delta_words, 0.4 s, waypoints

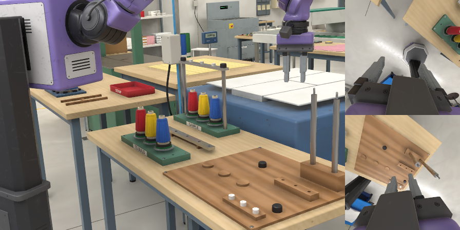R 327 231 1241, -1 100 0, 94 1 -35, 33. L -473 171 1760, 0 100 0, 81 0 -59, 94. Base. Camera 534, -1 25 97, 100 6 0

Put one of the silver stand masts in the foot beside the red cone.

R right 90 down 8 near 68 ccw 15 L right 0 B500500500
